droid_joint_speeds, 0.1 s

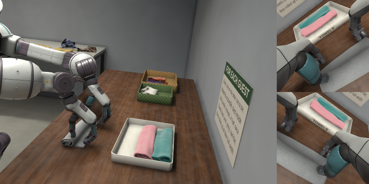R joints 138 55 -108 95 81 -60 42, 824 -303 842, -21 4 -98, 98 4 -21, 37, tips 22 29 153, 30 87 155, 6 87 154. L joints 113 15 -74 84 56 -86 60, 832 -123 842, -21 -4 -98, -97 11 20, 37, tips 21 -29 153, 30 -86 154, 6 -87 154. Torso joints 291. Base. Camera 1151 -1237 1402, -10 94 -33, 99 14 9

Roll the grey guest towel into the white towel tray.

[-0.01, 0.12, -0.02, 0.29, -0.62, 0.20, 0.36, 0.69, 0.000, 0.000, 0.000, 0.000, 0.000, 0.000, 0.000, 0.000, 0.000, -0.01, 0.07, -0.08, 0.21, -0.33, 0.09, 0.14, 0.69, 0.000, 0.000, 0.000, 0.000, 0.000, 0.000, 0.000, 0.000, 0.000, 0.000, 0.000, 0.000, 0.00]
